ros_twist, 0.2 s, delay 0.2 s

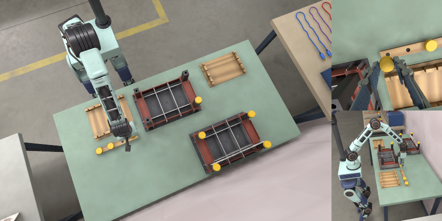R 556 49 931, 1 1 -100, 3 -100 -1, 36. Base. Camera 723 160 2031, -20 10 -98, 38 92 2

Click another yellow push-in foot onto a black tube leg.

twist: {linear: {x: -0.031, y: 0.102, z: 0.175}, angular: {x: 0.03, y: -0.02, z: 1.40}}
gripper: {position: 0.027}
cmd_vel: {linear: {x: 0.000, y: 0.000}, angular: {z: 0.00}}
